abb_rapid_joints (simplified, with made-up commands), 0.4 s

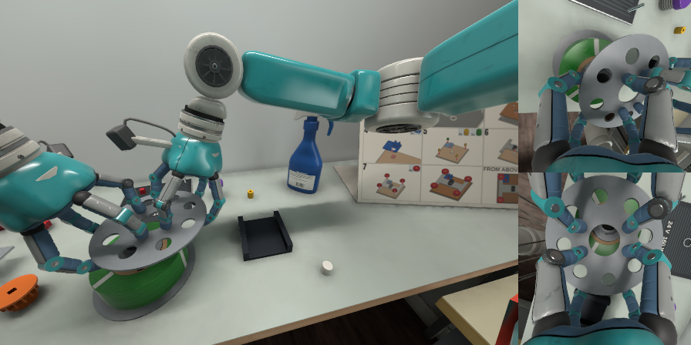R joints 52 34 -55 106 71 -80 115, 406 -56 1042, 0 38 -93, 72 -65 -26, 66, tips 0 -39 123, 40 0 123, 0 40 123, -39 0 123. L joints 46 24 -45 103 -118 90 23, 405 31 1042, 0 -38 -92, 71 -65 27, 65, tips 0 39 123, 40 0 123, 0 -39 123, -40 0 123. Torso joints 621. Base. Head -32 30. Camera 153 -47 1240, 73 -46 -50, -53 -85 0
T_ROB_R: MoveAbsJ [52.1,34.3,-54.9,105.6,70.7,-79.9,115.2], v10, fine, tool0;
T_ROB_R: g_MoveTo 65.8;
T_ROB_R: Set_thumb [0.0,-39.2,122.9];
T_ROB_R: Set_index [40.1,0.0,123.0];
T_ROB_R: Set_middle [0.0,40.0,123.0];
T_ROB_R: Set_ring [-39.2,0.0,123.0];
T_ROB_L: MoveAbsJ [45.6,23.5,-45.1,102.9,-118.3,90.3,23.0], v10, fine, tool0;
T_ROB_L: g_MoveTo 65.2;
T_ROB_L: Set_thumb [0.0,39.2,123.2];
T_ROB_L: Set_index [40.0,0.0,123.3];
T_ROB_L: Set_middle [0.0,-39.4,122.8];
T_ROB_L: Set_ring [-39.8,0.0,123.1];
Set_torso [620.6];
Set_base [0.0,0.0,0.0];
Set_head [-31.9,30.0];

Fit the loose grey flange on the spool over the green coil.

T_ROB_R: MoveAbsJ [54.1,27.9,-57.3,97.7,69.3,-78.4,111.7], v150, fine, tool0;
T_ROB_R: Set_thumb [0.0,-39.4,123.0];
T_ROB_R: Set_index [39.1,0.0,123.0];
T_ROB_R: Set_middle [0.0,39.6,123.5];
T_ROB_R: Set_ring [-37.9,0.0,122.8];
T_ROB_L: MoveAbsJ [41.7,27.5,-43.3,104.2,-118.9,89.1,20.8], v100, fine, tool0;
T_ROB_L: g_MoveTo 64.6;
T_ROB_L: Set_thumb [0.0,39.4,123.3];
T_ROB_L: Set_index [39.3,0.0,123.3];
T_ROB_L: Set_middle [0.0,-38.5,122.3];
T_ROB_L: Set_ring [-39.3,0.0,123.1];
Set_base [0.2,0.0,0.0];
Set_head [-31.7,30.0];
